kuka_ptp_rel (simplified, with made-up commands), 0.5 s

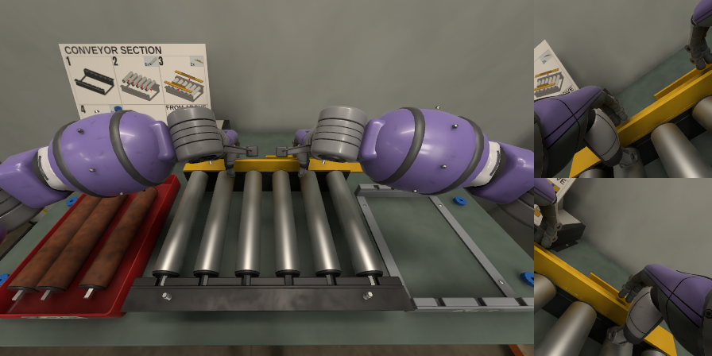R joints 106 42 -79 121 36 -85 76, 546 -90 118, 16 0 -99, 99 1 16, 52, tips 15 13 125, 24 81 125, 6 80 125, -10 40 66. L joints 103 41 -77 121 35 -87 76, 546 92 117, 15 0 -99, -99 -1 -15, 52, tips 15 -13 124, 23 -80 125, 7 -80 125, -10 -40 66. Torso joints 368. Base. Head 0 47. Camera 184 0 446, 68 0 -73, 0 -100 0

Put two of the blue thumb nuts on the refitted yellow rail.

R: PTP_REL {A1 4.30, A2 4.10, A3 2.89, A4 1.94, A5 7.06, A6 -1.19, A7 -2.92}
R: GRIP(52.5)
L: PTP_REL {A1 4.24, A2 3.77, A3 3.11, A4 1.82, A5 7.09, A6 -1.56, A7 -2.71}
L: GRIP(51.4)
SET_torso({t1 1.1})
